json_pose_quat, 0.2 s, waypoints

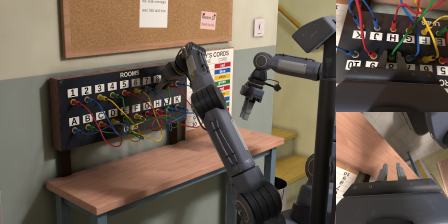R 394 -159 169, 18 25 -95, -82 57 0, 25. L 641 53 277, 75 1 -66, -1 100 1, 26. Base. Camera -705 1314 630, 70 -67 -24, -69 -72 0
{"right": {"position": [0.394, -0.159, 0.169], "rotation": [0.138, -0.458, 0.875, 0.073], "gripper": 0.025}, "left": {"position": [0.641, 0.053, 0.277], "rotation": [0.413, -0.002, 0.911, 0.004], "gripper": 0.026}, "base": [0.000, 0.000, 0.000]}

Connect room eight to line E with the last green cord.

{"left": {"position": [0.639, 0.053, 0.277], "rotation": [0.413, -0.002, 0.911, 0.002]}}
